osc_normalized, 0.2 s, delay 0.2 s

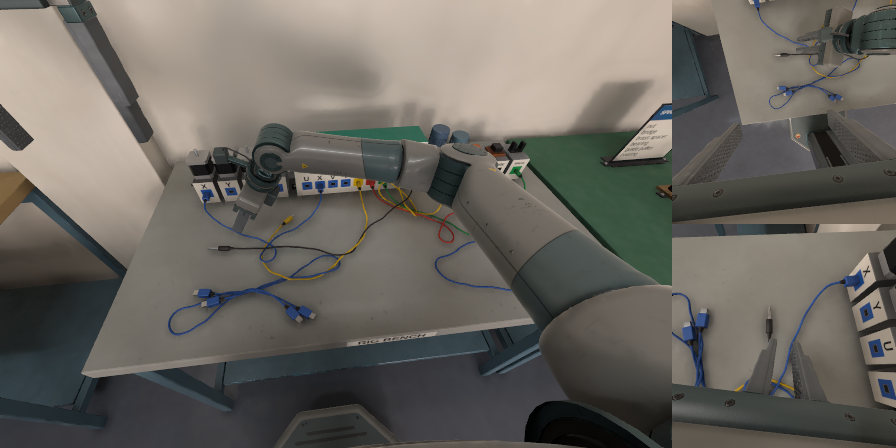R 603 176 85, 13 48 -87, 97 -25 0, 22. L 455 258 423, 0 0 -100, 0 -100 0, 128. Base. Camera 133 -7 591, 65 -8 -75, -12 -99 0

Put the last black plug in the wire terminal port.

[-0.011, 0.041, -0.012, 0.006, 0.004, 0.024, -0.25, 0.000, 0.000, 0.000, 0.000, 0.000, 0.000, -1.00, 0.000, 0.000, 0.000]
